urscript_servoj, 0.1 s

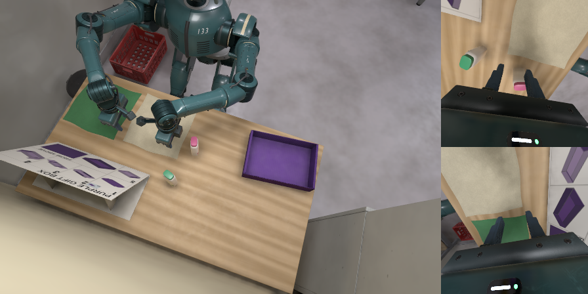R joints 115 14 -103 57 -66 97 -50, 562 -98 987, 0 1 -100, 100 4 0, 46. L joints 107 15 -87 58 -79 104 -44, 561 99 984, 0 -1 -100, -100 -3 0, 44. Torso joints 249. Base. Camera 860 340 1883, -34 -6 -94, -32 94 5
servoj([2.0051, 0.2381, -1.8043, 0.9914, -1.1441, 1.6976, -0.8772]) # right
rq_move(148) # right
servoj([1.8635, 0.2646, -1.5194, 1.0124, -1.3864, 1.8175, -0.7601]) # left
rq_move(152) # left
set_torso([0.249])
set_base([0.000, 0.000, 0.0000])

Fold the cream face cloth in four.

servoj([1.8636, 0.2657, -1.5191, 1.0141, -1.3861, 1.8173, -0.7594]) # left
set_base([0.000, -0.006, 0.0000])
